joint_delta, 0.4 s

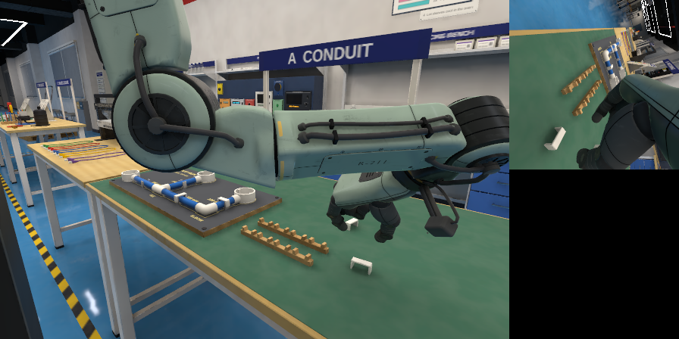R joints 24 4 89 47 -108 -145, 471 1 84, 41 30 -86, -51 86 5, 31, tips 19 22 148, 20 91 150, 7 53 89, -13 48 79. Torso joints 796. Camera 90 -350 337, 40 87 -27, 91 -42 -1

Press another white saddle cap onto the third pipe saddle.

R509507450480525460499t500500500i500500500m500500500r500500500
